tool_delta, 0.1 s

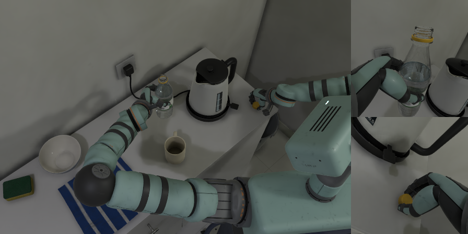R 325 1145 747, 0 100 0, -53 0 85, 23, tips 13 21 104, 18 56 105, 4 57 105. L -45 932 642, 68 63 37, 48 0 -88, 51, tips 12 -8 105, 17 -72 105, 3 -71 105. Camera 1163, 0 86 52, 100 0 0

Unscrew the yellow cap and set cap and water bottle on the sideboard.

R499500503500500500484t502520494i499489497m500491497 L459488498511500491485t502473495i500518498m501509499
